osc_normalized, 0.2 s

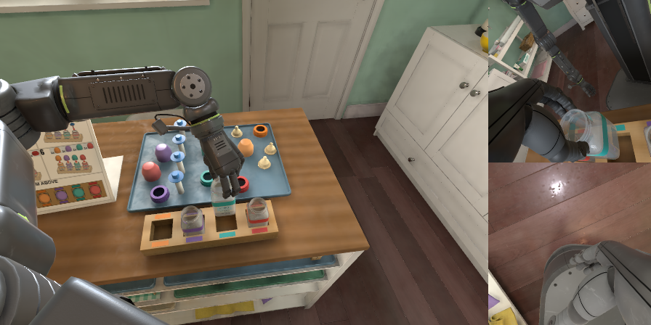R 181 -242 402, 47 69 -56, -40 -40 -83, 81, tips 13 -10 103, 18 89 104, 3 90 105, -11 90 102, -24 88 86. L 388 187 958, 0 0 -100, 51 86 0, 36, tips 12 -14 104, 21 -63 105, 5 -63 105, -8 -34 48, -18 -34 44. Base. Head 22 48. Camera 125 30 1366, 62 25 -74, 38 -93 0

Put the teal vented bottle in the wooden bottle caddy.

[0.000, 0.000, 0.000, 0.000, 0.000, 0.000, -1.00, 0.000, 0.000, 0.000, 0.000, 0.000, 0.000, 0.000, 0.000, 0.000, 0.000, 0.000, 0.000, 0.000, 0.000, 0.000, -0.005, -0.002, -0.130, 0.000, 0.000, 0.014, 0.46, 0.000, 0.000, 0.000, 0.000, 0.000, 0.000, 0.000, 0.000, 0.000, 0.000, 0.000, 0.000, 0.000, 0.000, 0.000, 0.000, 0.000, 0.000, 0.000, 0.000]
